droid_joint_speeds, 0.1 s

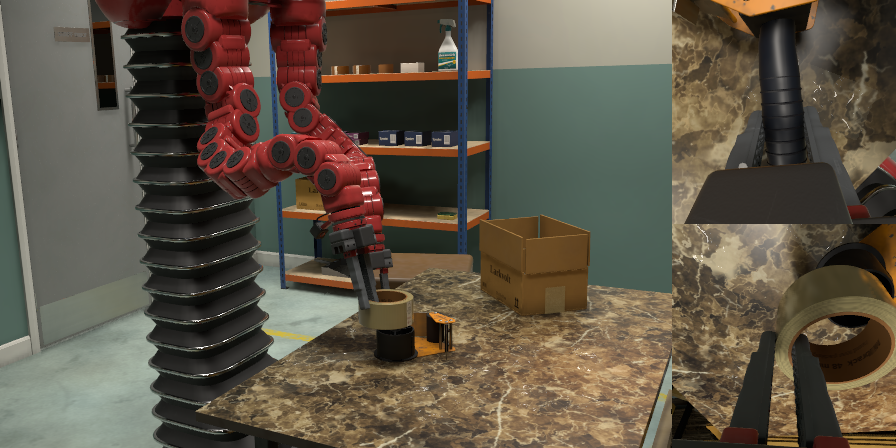R joints 5 6 23 25 42 -32 17, 576 -359 127, 31 -11 -95, 30 95 -1, 13. L joints -70 5 23 18 39 -24 13, 492 -153 27, 23 -20 -95, -69 -72 -2, 29. Torso joints 805. Camera 1175 -1508 535, -49 85 -20, 87 49 -3

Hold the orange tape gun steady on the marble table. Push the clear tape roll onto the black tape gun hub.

[-0.16, -0.02, -0.03, -0.02, -0.13, 0.03, 0.02, 1.00, 0.00, 0.00, 0.00, 0.00, 0.00, 0.00, 0.00, 1.00, 0.000]
